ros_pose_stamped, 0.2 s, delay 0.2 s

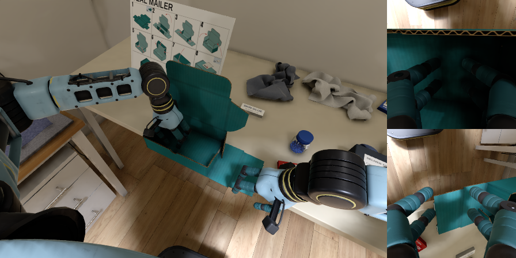R 327 -49 837, 13 38 -92, 13 91 39, 50, tips 19 -33 131, 19 33 131, -19 32 131, -19 -33 131. L 432 201 801, -3 -18 -98, 16 97 -19, 29, tips 19 22 131, 19 -23 131, -19 -23 131, -19 22 131. Base. Head 20 52. Camera 119 24 1304, 58 21 -79, 34 -94 0
right_pose: {position: {x: 0.3274, y: -0.0489, z: 0.8370}, orientation: {x: 0.075, y: 0.976, z: 0.197, w: 0.053}}
right_gripper: {position: 0.0496}
right_thumb: {thumb_x: 0.0187, thumb_y: -0.0330, thumb_z: 0.1311}
right_index: {index_x: 0.0186, index_y: 0.0328, index_z: 0.1310}
right_middle: {middle_x: -0.0186, middle_y: 0.0325, middle_z: 0.1311}
right_ring: {ring_x: -0.0186, ring_y: -0.0333, ring_z: 0.1310}
left_pose: {position: {x: 0.4321, y: 0.2011, z: 0.8014}, orientation: {x: -0.080, y: -0.992, z: 0.093, w: 0.005}}
left_gripper: {position: 0.0285}
left_thumb: {thumb_x: 0.0186, thumb_y: 0.0221, thumb_z: 0.1306}
left_index: {index_x: 0.0186, index_y: -0.0226, index_z: 0.1311}
left_middle: {middle_x: -0.0186, middle_y: -0.0226, middle_z: 0.1311}
left_ring: {ring_x: -0.0186, ring_y: 0.0223, ring_z: 0.1307}
base: {forward: 0.0000, left: 0.0000, turn_left: 0.000}
head: {pan: 0.351, tilt: 0.907}

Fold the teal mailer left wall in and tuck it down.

right_pose: {position: {x: 0.3276, y: -0.0502, z: 0.8197}, orientation: {x: 0.078, y: 0.973, z: 0.217, w: 0.018}}
right_gripper: {position: 0.0497}
right_thumb: {thumb_x: 0.0187, thumb_y: -0.0327, thumb_z: 0.1307}
right_index: {index_x: 0.0186, index_y: 0.0334, index_z: 0.1314}
right_middle: {middle_x: -0.0186, middle_y: 0.0319, middle_z: 0.1309}
right_ring: {ring_x: -0.0186, ring_y: -0.0330, ring_z: 0.1310}
left_pose: {position: {x: 0.4315, y: 0.2021, z: 0.7893}, orientation: {x: -0.081, y: -0.991, z: 0.102, w: 0.012}}
left_gripper: {position: 0.0386}
left_thumb: {thumb_x: 0.0186, thumb_y: 0.0321, thumb_z: 0.1336}
left_index: {index_x: 0.0186, index_y: -0.0229, index_z: 0.1311}
left_middle: {middle_x: -0.0186, middle_y: -0.0236, middle_z: 0.1313}
left_ring: {ring_x: -0.0186, ring_y: 0.0308, ring_z: 0.1339}
base: {forward: -0.0001, left: -0.0001, turn_left: 0.000}
